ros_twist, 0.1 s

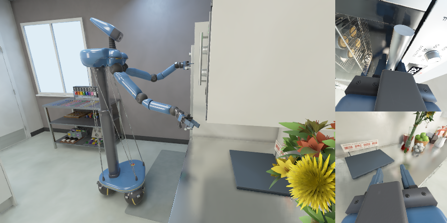R 644 -743 229, 50 -84 -23, -80 -54 26, 50. L 860 150 583, 74 -67 0, 0 0 100, 27. Base. Camera 358 -1762 663, 10 95 -30, 99 -11 -2

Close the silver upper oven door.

right_twist: {linear: {x: 0.000, y: 0.000, z: 0.000}, angular: {x: 0.00, y: 0.00, z: 0.00}}
right_gripper: {position: 0.050}
left_twist: {linear: {x: 0.000, y: 0.000, z: 0.000}, angular: {x: 0.00, y: 0.00, z: 0.00}}
left_gripper: {position: 0.046}
cmd_vel: {linear: {x: 0.000, y: 0.000}, angular: {z: 0.00}}
